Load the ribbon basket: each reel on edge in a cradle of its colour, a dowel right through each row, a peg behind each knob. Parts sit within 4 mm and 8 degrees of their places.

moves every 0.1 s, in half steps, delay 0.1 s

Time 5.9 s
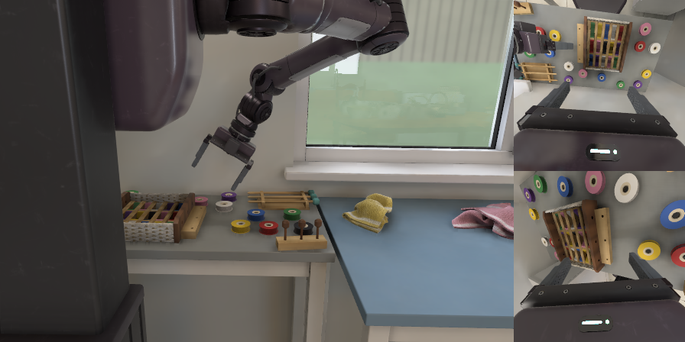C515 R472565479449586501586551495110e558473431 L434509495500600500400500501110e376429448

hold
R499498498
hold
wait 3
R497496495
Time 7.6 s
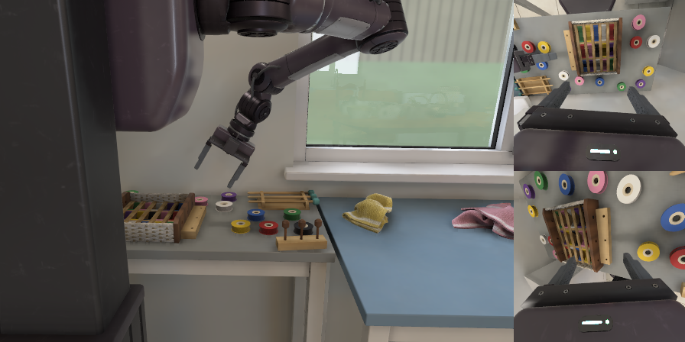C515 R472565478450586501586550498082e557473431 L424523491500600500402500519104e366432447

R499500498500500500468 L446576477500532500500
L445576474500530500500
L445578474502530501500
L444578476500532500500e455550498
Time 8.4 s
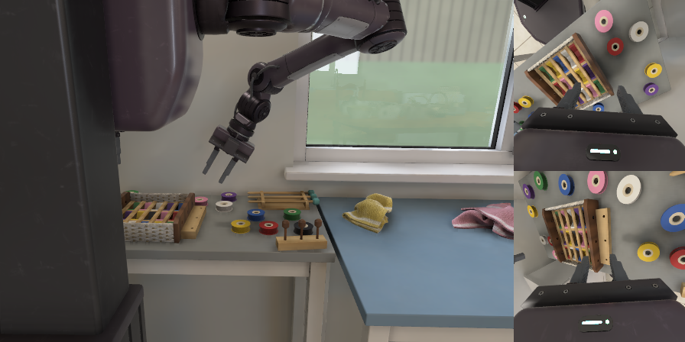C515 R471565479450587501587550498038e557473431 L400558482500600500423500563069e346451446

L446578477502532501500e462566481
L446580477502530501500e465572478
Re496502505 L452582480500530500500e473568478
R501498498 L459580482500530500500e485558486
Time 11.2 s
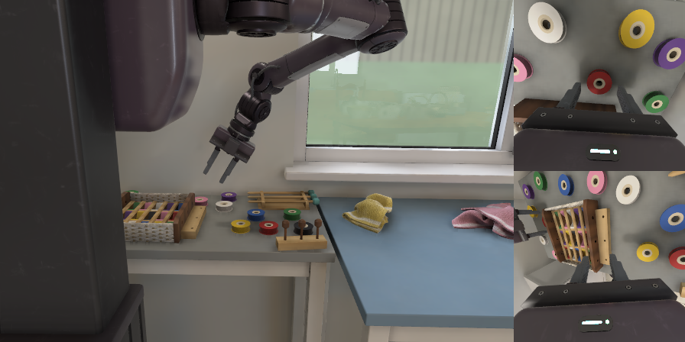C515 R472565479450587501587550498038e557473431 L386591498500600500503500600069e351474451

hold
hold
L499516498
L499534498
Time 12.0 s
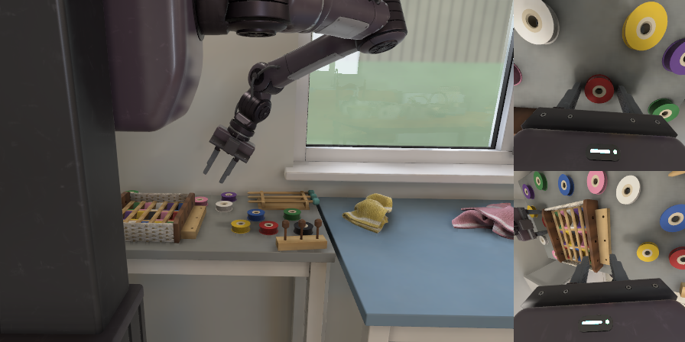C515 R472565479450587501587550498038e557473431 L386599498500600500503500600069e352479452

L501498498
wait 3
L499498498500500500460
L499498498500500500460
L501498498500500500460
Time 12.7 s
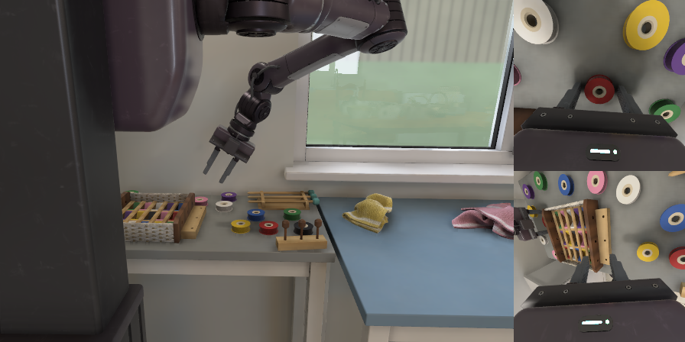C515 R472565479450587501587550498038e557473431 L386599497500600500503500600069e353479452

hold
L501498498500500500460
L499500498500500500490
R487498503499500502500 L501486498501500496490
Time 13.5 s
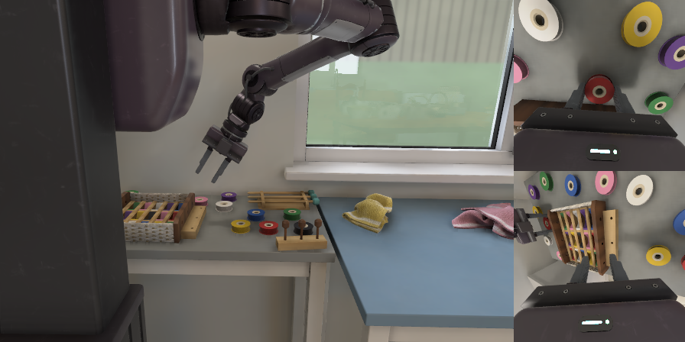C515 R464565481447585501585553498038e554475435 L387592497507600499503501600051e348476449

R417502520501500511500 L518438497500500463500
R419502521501500511500 L526442495500500465500
R421500522501500511500 L537446496500500465500
R423500522501502511500e448518531 L549458495500500465500
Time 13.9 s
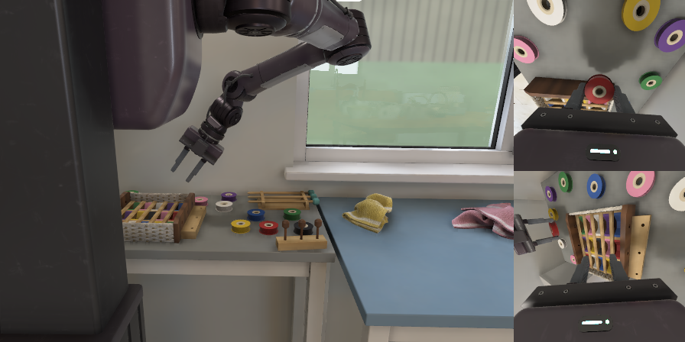C515 R446566486440580501580560498038e544479444 L391579497533594499503500600051e337471442

R421500522501502513500e444518530 L560474492500500465500
R421500522501500513500 L565488491500500465500
R422500520501500511500 L567496492500500465500
R433502517502500509500 L554504494500500469500
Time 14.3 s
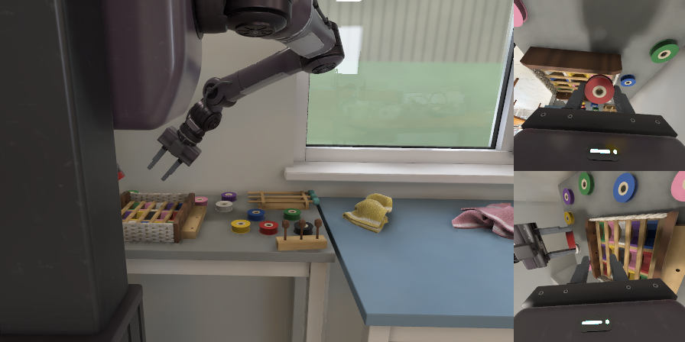C515 R428566492433575501575567498038e532484450 L403573496557582498503500600051e333475438

R453500512502500509500 L535508495500500477500
R476498506 L518508495499500487500
R493496502
R501498498
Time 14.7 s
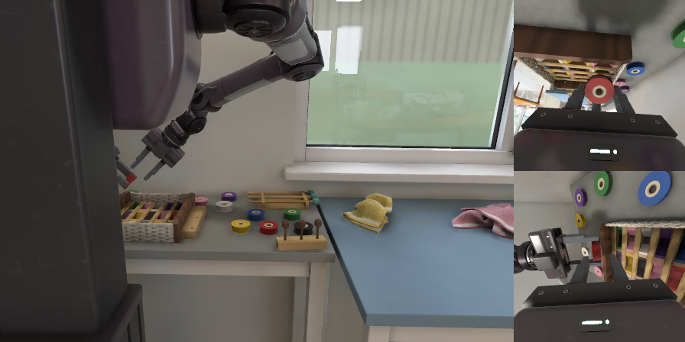C515 R417567495429571501571571498038e524487453 L411574495571570498503500600051e334481437

L502498499
hold
hold
hold
R505498497
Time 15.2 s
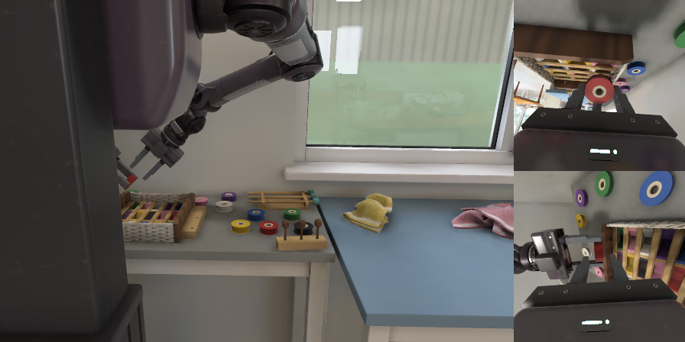C515 R417567495429571502571571498038e523487453 L411575495571570498503500600051e334481437

hold
hold
hold
R486514498
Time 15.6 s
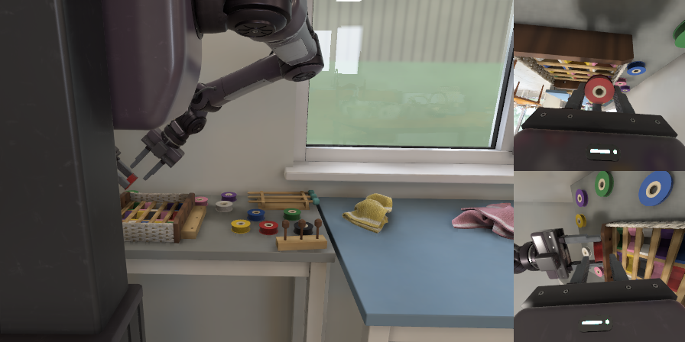C515 R417567495429571502571571498038e524487453 L411575495571570498503500600051e334481437

R469528498
R469528498
R479520500
R490512497
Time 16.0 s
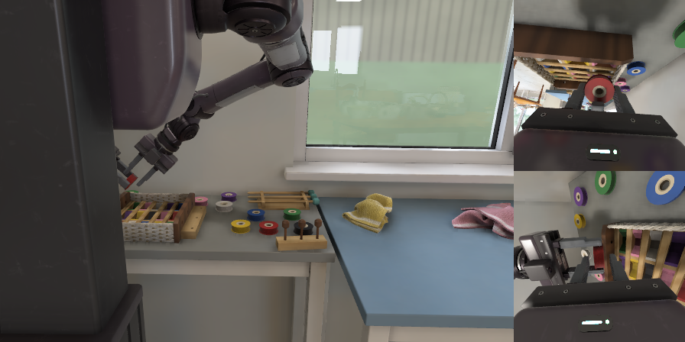C515 R411572495429571502571571498038e518490454 L411575495571570498503500600051e334481437

hold
hold
hold
R502498499500502500462
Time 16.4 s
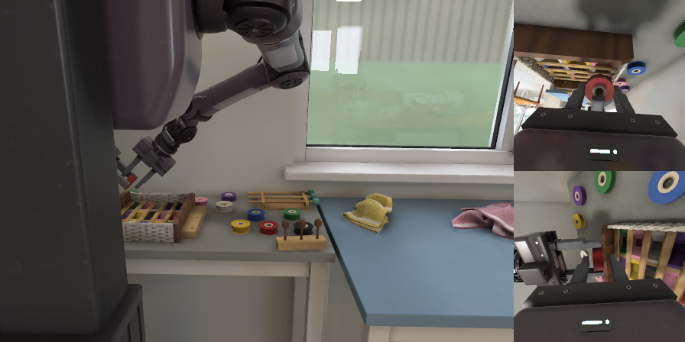C515 R411573495429571502571571498038e516492454 L411575495571570498503500600051e334481437

hold
R502498499500500500500
hold
hold
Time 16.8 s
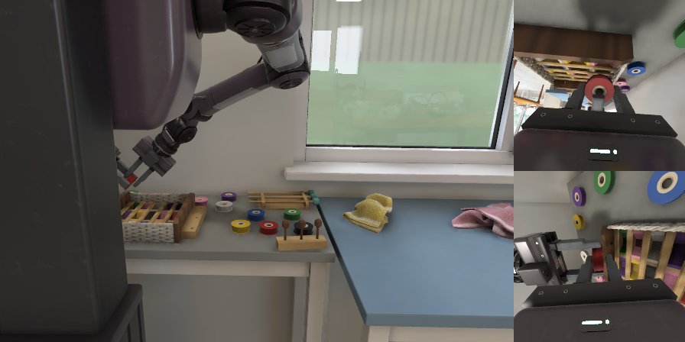C515 R410573495429571502571571498018e517492454 L411575495571570498503500600051e334481437

hold
hold
R503498497
hold
hold
L501498498500500500517
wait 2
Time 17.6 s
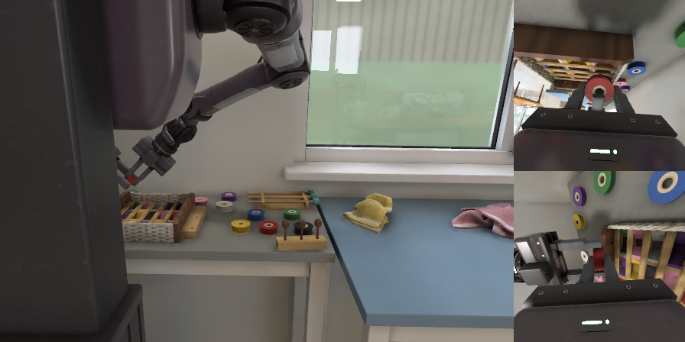C515 R410573495430571502571570498017e517492454 L411575495571570497503500600051e334481438

hold
hold
hold
R510498494501500496500 L490488497501500502500
R524498488500500485500 L469472493500500506500
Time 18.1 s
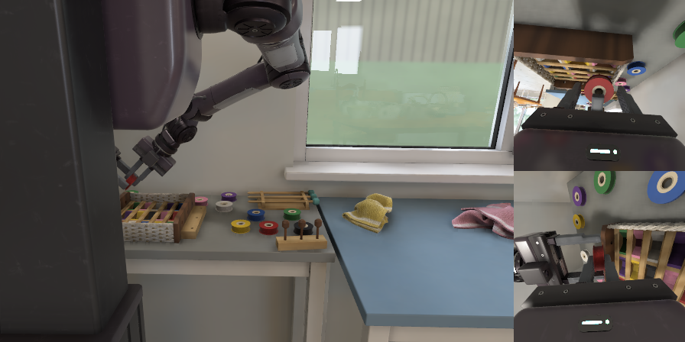C515 R411573495430571502571570498017e517492454 L411575495571570497503500600068e334481438

R536498481499500475500 L455472477500500515500
R546500476500500469500 L449492452501500527500
R553500473501500467500 L450514434501500534500e477470477
R555498476499500466500 L455524429500500535500
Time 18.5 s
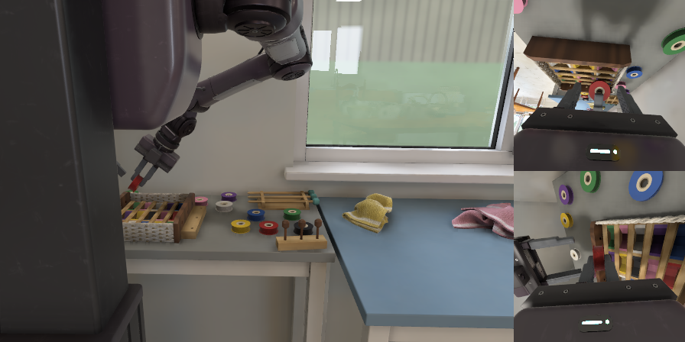C515 R418573492442582502582558498017e518486455 L402571490562578498503500600068e328476432

R555498476499498466500e482458512 L462528429500500537500
R553498475499498466500e478462511 L464532428500500537500
R553498475499500466500e474470509 L462532427500500535500
R553500473500500465500 L462532427500500537500
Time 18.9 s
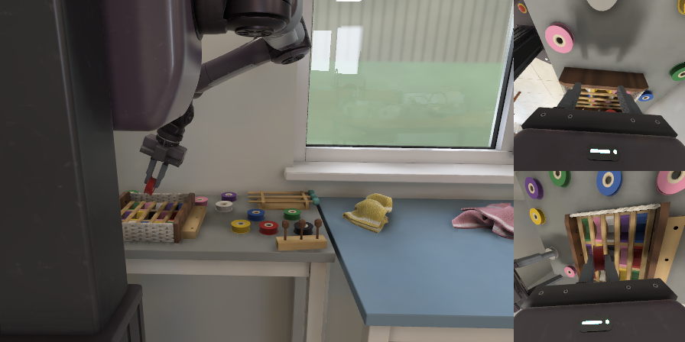C515 R429573487465594501594535498017e516478457 L392577475539592499502500600068e324472427

R555500474500498465500 L464536430500500537500e500516500
R555502476499500466500 L464542434500500535500
R545506479499500473500 L471540448500500531500
R529512487499500481500 L484534468500500523500
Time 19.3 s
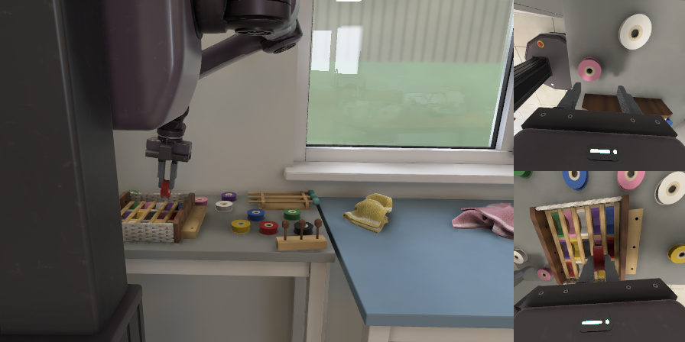C515 R441573481490600500600510498017e511472458 L383586460512599500502500600068e324474426

R516512494501500490500 L496522486500502515500
L499510496
hold
R501498496500500500500
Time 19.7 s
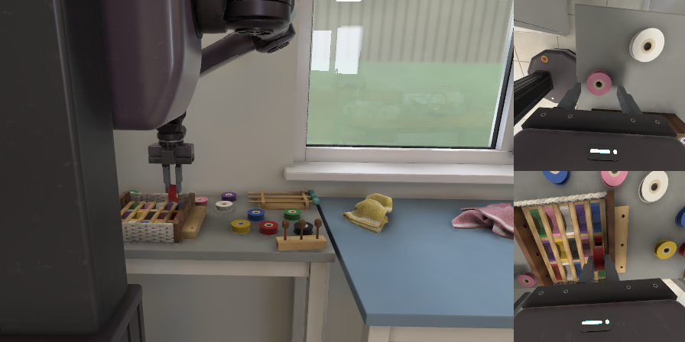C515 R445576480500600500600500498017e508472459 L381591456500600500503500600068e327477431

hold
R501512498 L502502499
R502536499 L502512499
R501550498 L502522499
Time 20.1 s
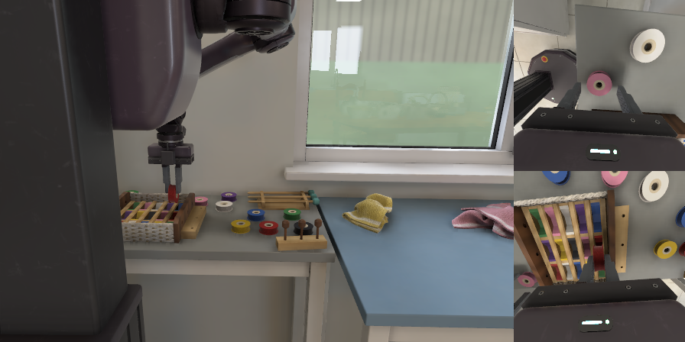C515 R445577479500600500600500498017e507473459 L381592456500600500503500600068e327477431

R501552498 L502528499
R502542499 L501526498
R501526498 L501518498
R501512496 L501508496
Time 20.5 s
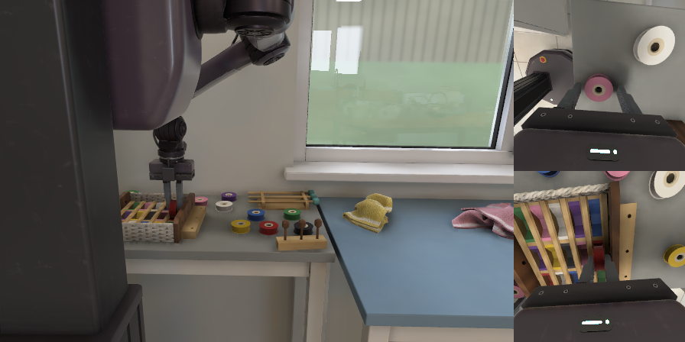C515 R445588480500600500600500498017e505479458 L381597456500600500503500600068e329480432

R503504497 L503502497
hold
L502498501
hold
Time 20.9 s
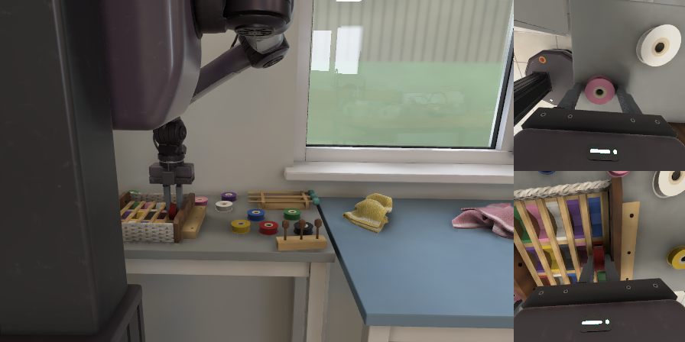C515 R445589479500600500600500498017e504480458 L381599456500600500503500600068e329480432

hold
R502500499500500500510 L502498499500498500460
R502500499500500500507 L502498499500498500460
L501498498500500500460
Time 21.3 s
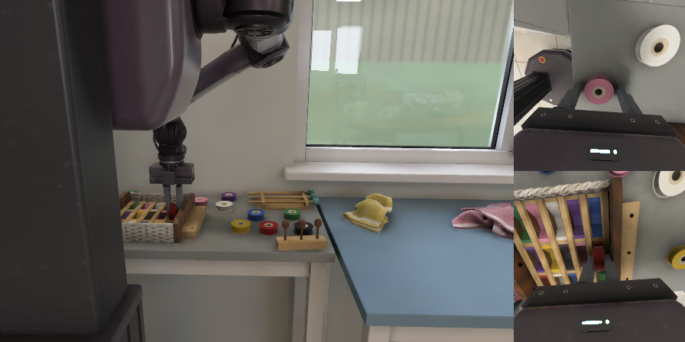C515 R445589479500600500600500498017e504480458 L381599456500600500503500600068e329480433

L501498498502500501460
L501498496502500501460
L501500496500500500490
R501494498 L502494499500500500490
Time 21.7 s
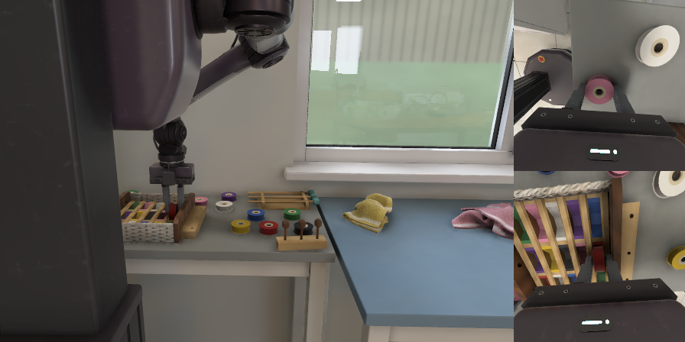C515 R445590479500600500600500498024e504481458 L381599456500600500502500600051e329480432

R501470498499500502500 L502472499499502496490
R496446499500500506500 L504446499499502487500
R482446497501500519500 L510430501500500477500
R468460495500500531500 L517424505500500469500
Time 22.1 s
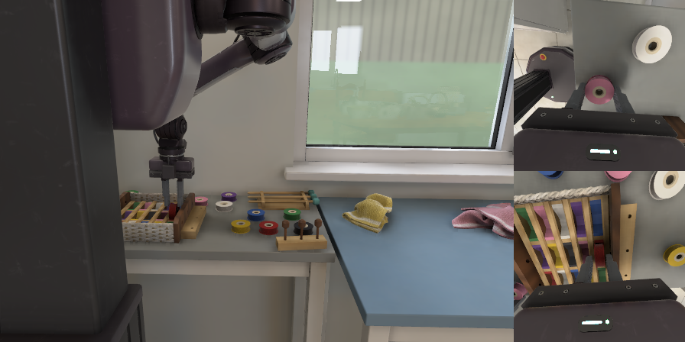C515 R444584480498600500600502498024e507477458 L381593456505600500503500600051e325478428

R461468499500500535500 L529426516500500465500e473472455
R458472501500500537500e544506490 L541436530498500464500e487482480
R456474500500500537500 L553452542498500464500e500494500
R454476500500500537500 L559468548500500465500
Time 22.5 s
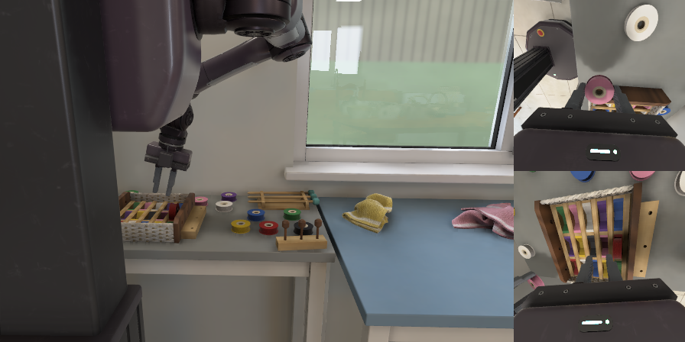C515 R436576479473596501596527498024e518477456 L387577460530595499503500600051e319472418

R452478499500500537500 L562482553501500465500
R454476500500500537500 L562492553500498465500
R455474498500500537500 L564498553500498465500
R457476496500500535500 L561502550501500467500
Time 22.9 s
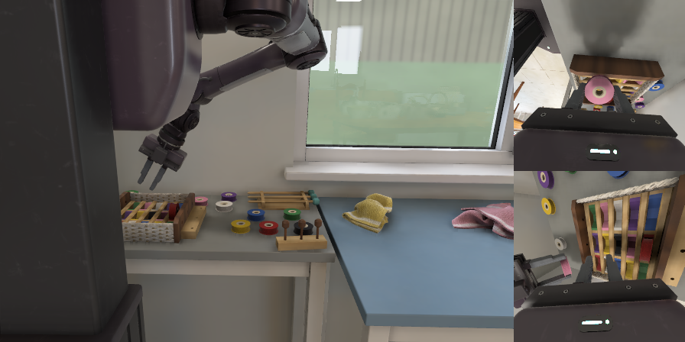C515 R425571480447585501585553498024e526482453 L400573471555584498503500600051e321474423

R468480497500502529500 L544506537501500473500
R480488498501502519500 L526510520500498484500
R490492497502500509500 L512506508500498492500
hold
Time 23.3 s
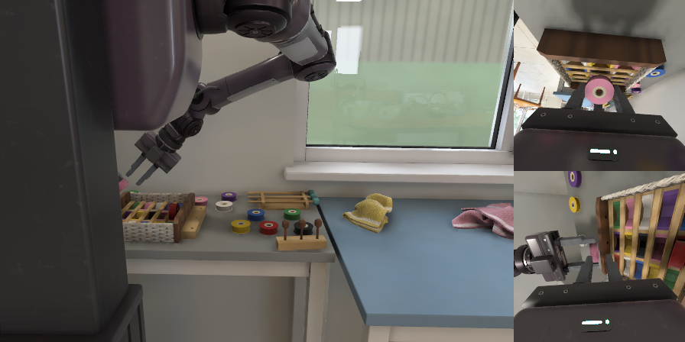C515 R417567480430572502572570498024e530488450 L410574480570571498503500600051e326480428

R501498498
hold
hold
hold
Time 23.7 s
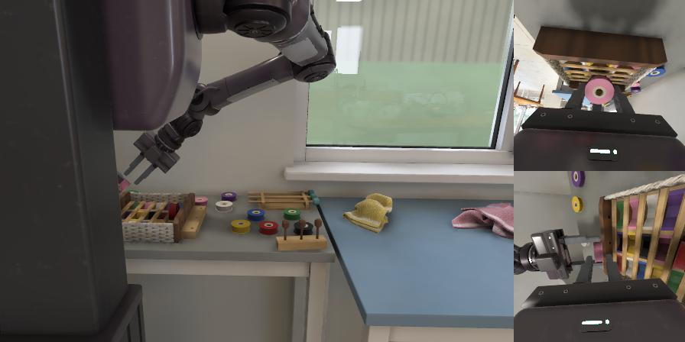C515 R417567480430571502571570498024e530488450 L411575480571570498502500600051e326480429

R487514496500500500514
R470528496
R469528498
R477520500502500501500
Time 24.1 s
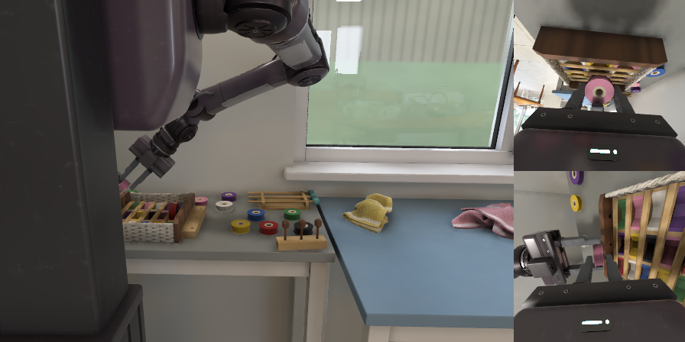C515 R412571480430571501571570498024e526490451 L411575480571570498502500600051e326480429

R490510497
R501502498
hold
hold
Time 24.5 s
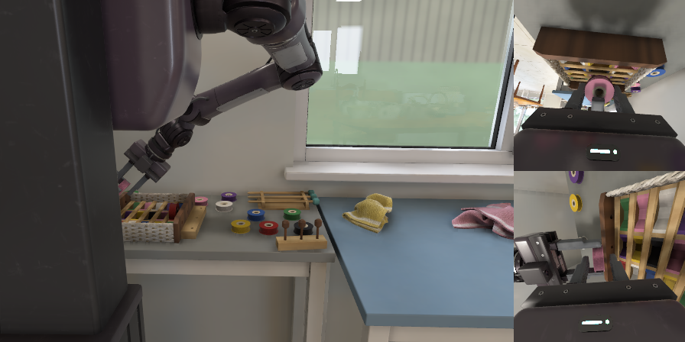C515 R410573480430571502571570499038e523492452 L411575480571570498502500600051e326480429

hold
hold
R501498498500500500462
hold
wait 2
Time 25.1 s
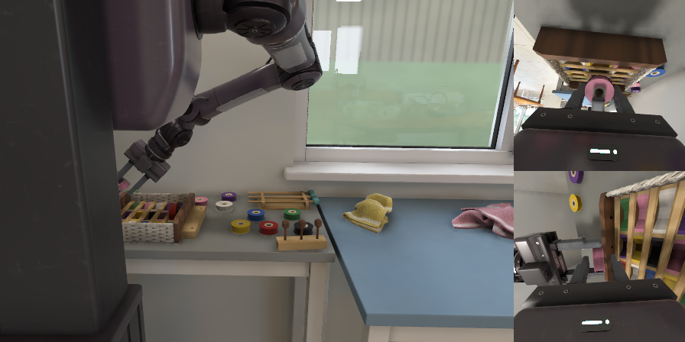C515 R410573480430571502571570498038e523492452 L411575480571570498502500600051e326480429

hold
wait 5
L503498497500500500518
hold
hold
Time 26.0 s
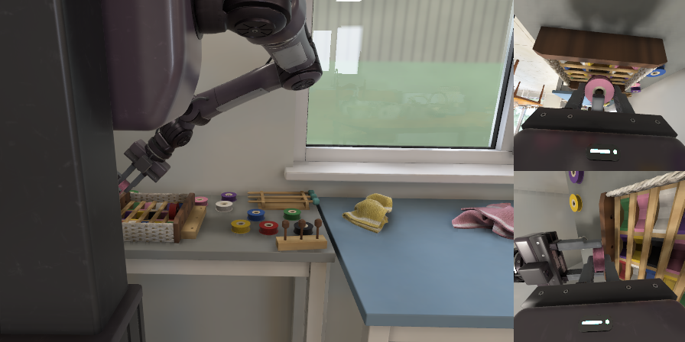C515 R410573480430571502571570498017e523492452 L411575480571570498502500600051e326480429

hold
hold
L501498498
R509498498499500496500 L488488499501500502500
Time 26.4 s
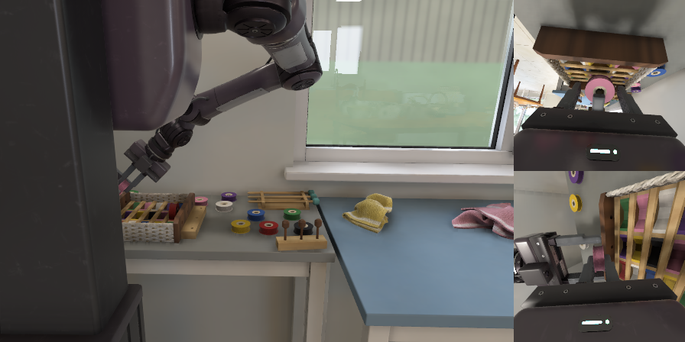C515 R410573480430571502571570498017e523492452 L411575480571570498502500600069e326480429

R519500497500500485500 L467472499500500506500
R528500497501500475500 L447474496500500515500
R534500497500500471500 L432492491501500527500
R540500499499500466500 L424512491500500535500e496476499
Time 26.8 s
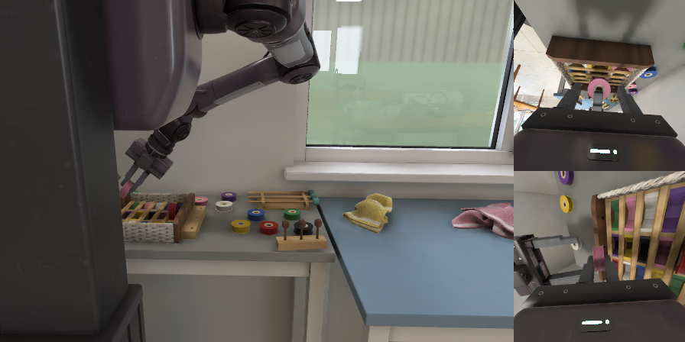C515 R414573480440580502580560498017e521489453 L402571480565576499502500600069e323477425

R542500497499498466500 L424522489500500535500e499480504
R544500498499498466500 L426528490500500535500e502484507
R542500497500500465500 L427532488500500537500
R542498497500500465500e453464514 L427534488500502537500
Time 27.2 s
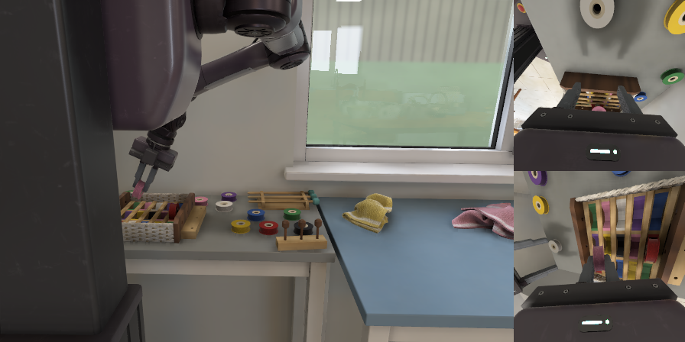C515 R423574480462592501592538498017e516481456 L384576478542591499502500600069e322472424

R542498497499500466500 L427534488500502537500
R542500497499500466500 L430536489500500537500
R542504497499500466500 L434542490502500538500
R534506497500500471500 L448542492502500532500e515518521
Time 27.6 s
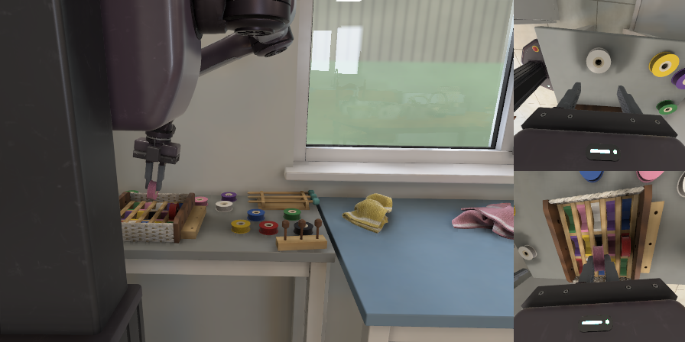C515 R432574480487599500599513498017e507474459 L368585476515599499503500600069e323472426

R523510498501500482500 L471534494500500523500e512522516
R513510497501500490500 L489520495501500513500e512516516
L499506498
hold
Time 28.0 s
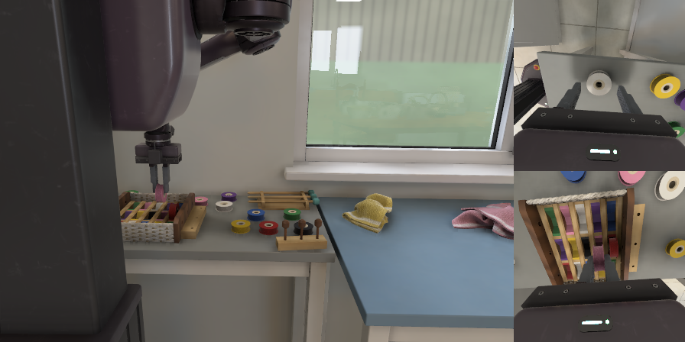C515 R436576480500600500600500498017e500473459 L362591476501600500503500600069e326475429

hold
hold
hold
R501524498 L501508498
R501548498 L502518499
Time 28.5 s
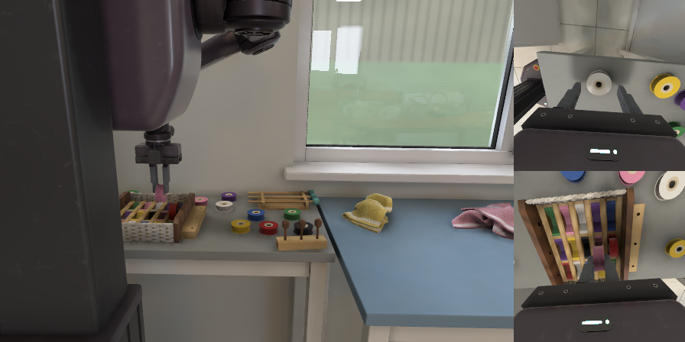C515 R436576480500600500600500498017e500473459 L362591476501600500503500600069e326475429

R502554499 L503526497499500502500
R502548499 L501528498
R503534497 L501522498
R501518498 L503512497
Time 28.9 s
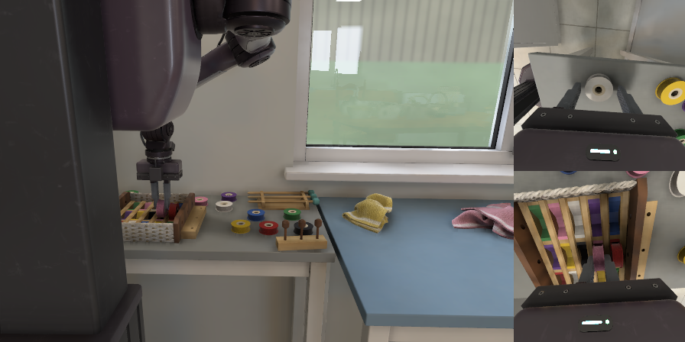C515 R436588480500600499600500498017e497480458 L362598476500600500503500600069e327478431

L501504496
R502502499 L501500498
hold
hold
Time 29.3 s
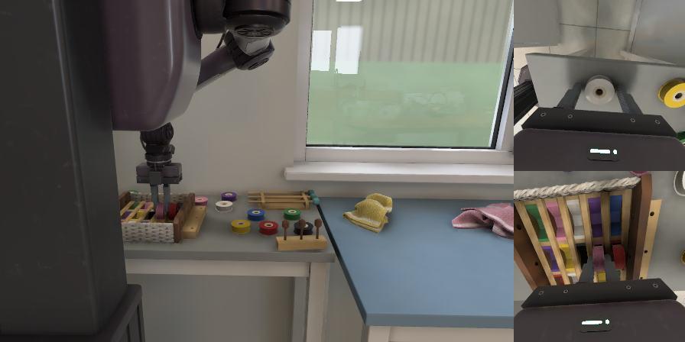C515 R436589480500600500600500498017e496482458 L362599475500600500503500600069e328479432

R502502499500500500510 L502498499500500500460
R502502499500500500506 L502498499500500500460
L502498499500500500460
hold
R502498499
L501496498500500500460
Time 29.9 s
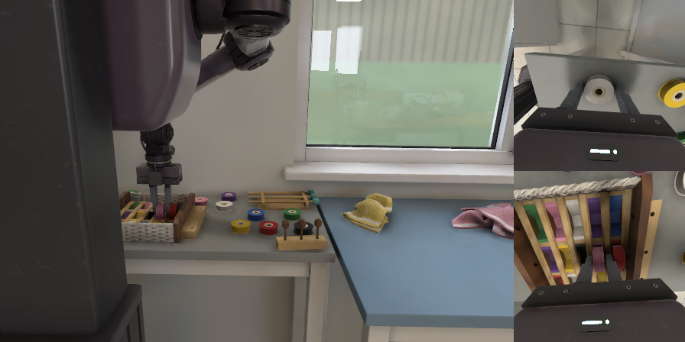C515 R436590480500600500600500498023e496482458 L362599476500600500503500600055e328479432

R502492499 L503494497500500500490
R501468498501500502500 L511474499502500494490
R496446499500500506500 L524454503501500488490
R487448501499500518500 L545450509500500479500
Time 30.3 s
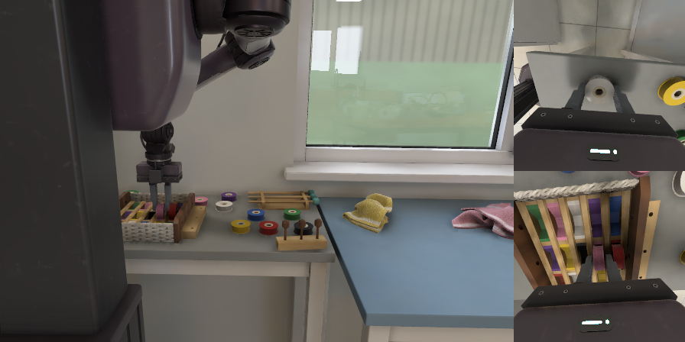C515 R436587480499600500600501498023e497480458 L363597476502600500503500600051e327478430

R480462505500500531500 L567456514498500470500
R474470509500500537500 L578464520500500465500e503496505
R472474511500500537500 L580470520500500465500
R470474510500500537500 L580470520500500465500
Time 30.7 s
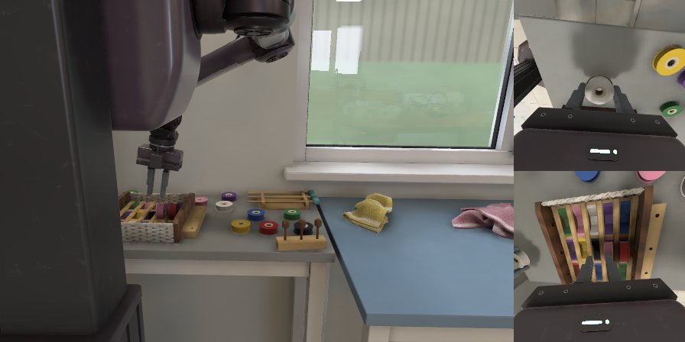C515 R432578481479598500598521498023e509478458 L376587479523597499503500600051e325476429

R468474512502500538500 L580472518500500463500
R468474512502502538500e539518488 L578472518500500463500
R468474510500502537500 L579470516500500465500
R468474510500500537500 L580470518500500465500
